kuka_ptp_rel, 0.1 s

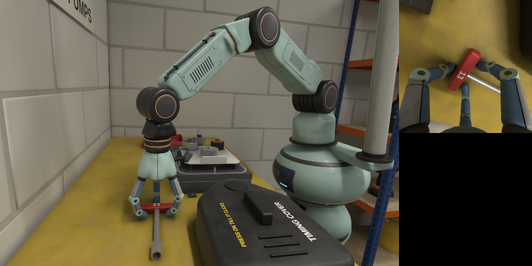R joints -24 51 74 -5 50 -64, 548 246 866, 0 -3 -100, -2 100 -3, 52, tips 0 -34 147, 29 17 147, -30 17 146. Torso joints 296. Base. Camera 547 748 1161, -18 -96 -21, -98 17 5

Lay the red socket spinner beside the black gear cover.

PTP_REL {A1 -0.03, A2 -0.78, A3 0.11, A4 0.05, A5 0.69, A6 -0.05}
GRIP(56.2)
